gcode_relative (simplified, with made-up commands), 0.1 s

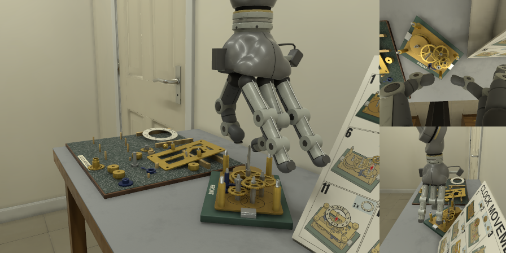R 580 -39 123, 0 0 -100, -5 -100 0, 34, tips 0 -30 158, 30 122 159, 0 27 160, -30 125 157. Base. Camera 267 -438 267, 45 86 -22, 89 -46 1

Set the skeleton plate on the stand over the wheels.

G91 G1 X0.1 Y-0.4 Z-0.6 A0.0 B0.0 C0.0 S34.1
